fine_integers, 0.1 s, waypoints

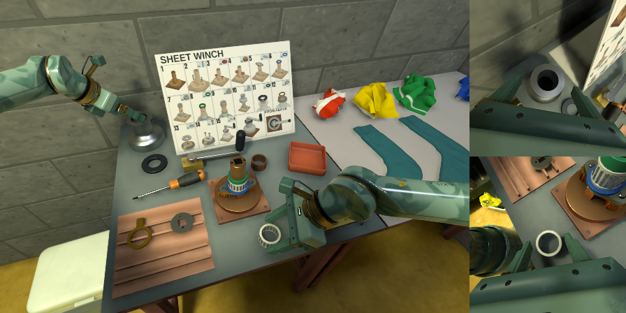R 415 -53 812, -2 58 -82, 100 3 0, 64. L 709 380 911, 54 -28 -79, -47 -88 0, 98. Base. Head 6 46. Camera 180 8 1296, 70 7 -72, 10 -100 0
41522,-5291,81151,-18345,-18937,-5813,6401,70879,37993,91059,27531,-6929,9336,9797,0,0,0,996,7969

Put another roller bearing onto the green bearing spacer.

41585,-5295,80795,-18400,-18968,-5693,6401,70861,38020,91136,27529,-6928,9335,9796,20,26,2,1021,7975
